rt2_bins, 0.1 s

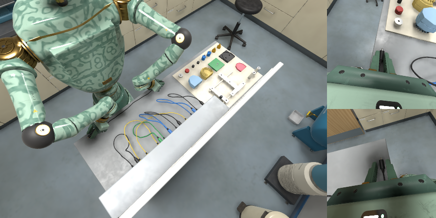R 312 -239 17, 1 -72 -69, -100 -1 -1, 24. L 308 267 16, 0 72 -69, 100 0 1, 13. Base. Camera 718 -128 855, -29 31 -91, 67 75 4

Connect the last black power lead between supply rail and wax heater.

0 128 128 128 128 128 128 254 128 128 128 128 128 128 255 128 128 128
